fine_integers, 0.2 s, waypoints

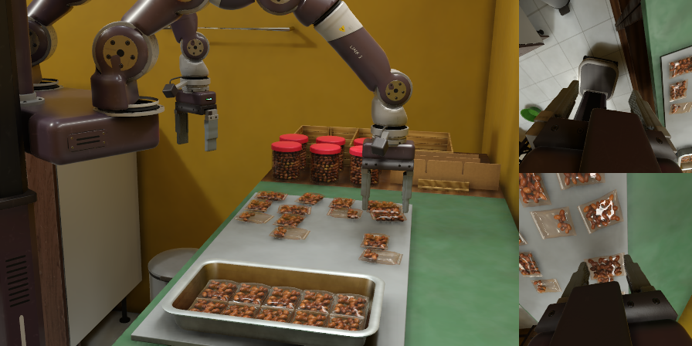R 408 -529 868, 0 0 -100, 56 -83 0, 65. L 349 -31 919, 0 0 -100, 0 -100 0, 94. Base. Camera -606 -1205 1248, 68 68 -26, 71 -70 1
40847,-52938,86759,-30041,-9189,-52,6477,34934,-3144,91876,-31392,0,43,9400,0,0,0

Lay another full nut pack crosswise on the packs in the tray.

36214,-53268,89128,-30585,-6785,25,5487,34929,-3156,91884,-31406,1,15,9400,0,0,0
